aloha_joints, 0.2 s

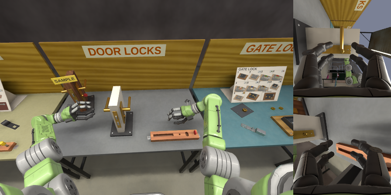R joints 21 -10 86 20 89 -128 125, 531 -192 125, 12 68 -73, -2 -73 -68, 45, tips 18 -31 146, 18 31 146, -18 31 147, -18 -31 147. L joints 41 27 44 6 142 -144 133, 570 314 207, 34 -94 0, 0 0 100, 46, tips 19 31 147, 18 -31 147, -18 -31 146, -18 30 146. Torso joints 747. Base. Head -3 45. Camera 113 -4 747, 70 -3 -71, -5 -100 0
[0.718, 0.473, 0.761, 0.105, 2.478, -2.512, 2.316, 0.37, 0.019, 0.031, 0.147, 0.018, -0.031, 0.147, -0.018, -0.031, 0.146, -0.018, 0.030, 0.146, 0.374, -0.169, 1.499, 0.341, 1.555, -2.227, 2.177, 0.36, 0.018, -0.031, 0.146, 0.018, 0.031, 0.146, -0.018, 0.031, 0.147, -0.018, -0.031, 0.147, 0.747, 0.000, 0.000, 0.000, -0.048, 0.786]

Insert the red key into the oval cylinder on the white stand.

[0.718, 0.471, 0.774, 0.097, 2.479, -2.512, 2.318, 0.36, 0.019, 0.031, 0.147, 0.018, -0.031, 0.146, -0.018, -0.030, 0.146, -0.018, 0.030, 0.146, 0.394, -0.166, 1.530, 0.356, 1.445, -2.323, 2.199, 0.36, 0.018, -0.030, 0.146, 0.018, 0.031, 0.146, -0.018, 0.031, 0.147, -0.018, -0.031, 0.147, 0.745, 0.000, 0.000, 0.000, -0.047, 0.786]
